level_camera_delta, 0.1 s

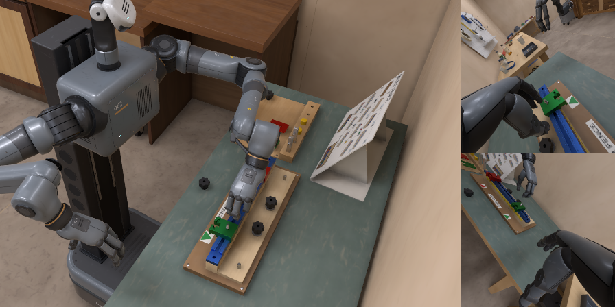R -272 998 664, 0 100 0, 100 0 -9, 96, tips 17 -13 122, 29 106 123, 6 107 125, -18 107 121. L 81 1040 847, -1 100 0, 42 0 91, 39, tips 17 -18 124, 26 -74 125, 6 -73 125, -13 -40 67. Camera 1179, 4 70 71, 100 -6 0

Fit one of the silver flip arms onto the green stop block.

R501500500500500500500t500500500i500500500m500500500r500500500 L540500539500500500493t500496500i500504500m500505500r500500500
